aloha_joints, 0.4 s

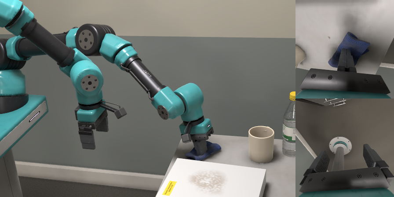R joints -10 33 115 -32 40 36, 572 -210 925, 0 0 -100, 0 -100 0, 94. L joints -16 77 53 -28 46 -71, 845 9 771, 22 -5 -97, -95 23 -23, 0. Camera 1155 -1371 1643, -30 85 -43, 95 29 -8
[-0.280, 1.348, 0.918, -0.490, 0.796, -1.234, 0.00, -0.172, 0.572, 2.010, -0.551, 0.700, 0.622, 1.00]

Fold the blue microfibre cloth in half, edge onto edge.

[-0.292, 1.365, 0.802, -0.403, 1.029, -1.313, 0.18, -0.172, 0.572, 2.010, -0.552, 0.700, 0.623, 1.00]
